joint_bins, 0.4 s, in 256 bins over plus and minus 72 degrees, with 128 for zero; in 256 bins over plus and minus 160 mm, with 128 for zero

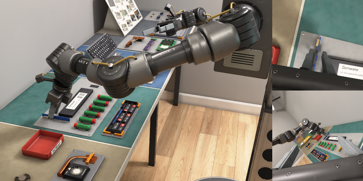R joints 12 45 -19 139 -32 -13 -95, 441 -122 256, 52 85 -7, 77 -51 -39, 110. L joints 64 29 -57 59 -71 -37 -75, 698 313 31, 36 2 -93, 6 -100 0, 24. Torso joints 747. Camera 25 1271 745, 29 -83 -48, -94 -34 2

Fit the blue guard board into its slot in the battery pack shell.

128 128 128 128 128 128 128 255 128 128 128 127 128 128 128 0 128
